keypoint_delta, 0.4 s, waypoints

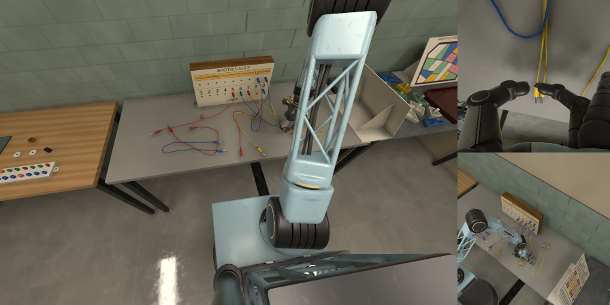R 359 741 622, 7 100 -4, 88 -4 48, 13, tips 0 -19 158, 30 124 157, 0 17 160, -30 125 157. Base. Camera 781, 0 85 53, 100 0 0

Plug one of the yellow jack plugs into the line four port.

R499533506506499502498499498t500500499i500501500m500500500r500500500 B500500500
